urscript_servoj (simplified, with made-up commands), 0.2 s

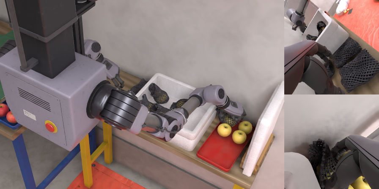R joints 36 7 49 -26 -57 60, 661 -415 48, 9 0 -100, 62 -78 6, 60, tips 15 6 124, 24 81 126, 5 80 125, -11 40 66, -27 38 59. L joints 16 -5 105 33 -103 -82, 498 142 102, 26 0 -97, 0 100 0, 82, tips 15 2 124, 25 -95 126, 5 -95 126, -11 -40 66, -27 -38 59. Torso joints 518. Base. Camera -653 -692 1376, 63 36 -69, 53 -85 3
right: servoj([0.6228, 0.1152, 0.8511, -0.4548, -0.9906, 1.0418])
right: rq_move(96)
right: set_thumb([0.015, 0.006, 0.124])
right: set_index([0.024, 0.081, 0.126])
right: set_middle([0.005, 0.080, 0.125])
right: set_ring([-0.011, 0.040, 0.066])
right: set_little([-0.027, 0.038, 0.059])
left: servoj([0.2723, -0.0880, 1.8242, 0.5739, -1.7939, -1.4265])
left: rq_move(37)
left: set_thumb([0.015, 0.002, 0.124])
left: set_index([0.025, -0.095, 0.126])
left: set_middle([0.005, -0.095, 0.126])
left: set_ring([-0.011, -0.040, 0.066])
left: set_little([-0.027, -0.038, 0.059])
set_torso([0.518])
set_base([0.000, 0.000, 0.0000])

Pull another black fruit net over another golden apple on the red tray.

right: servoj([0.6258, 0.1143, 0.8000, -0.4701, -0.9499, 1.0664])
right: rq_move(131)
right: set_thumb([0.016, 0.019, 0.124])
right: set_index([0.023, 0.076, 0.126])
right: set_middle([0.005, 0.077, 0.124])
right: set_ring([-0.011, 0.040, 0.063])
right: set_little([-0.027, 0.038, 0.056])
left: servoj([0.2709, -0.0880, 1.8271, 0.5742, -1.7956, -1.4254])
left: set_thumb([0.015, 0.002, 0.125])
left: set_little([-0.027, -0.038, 0.060])
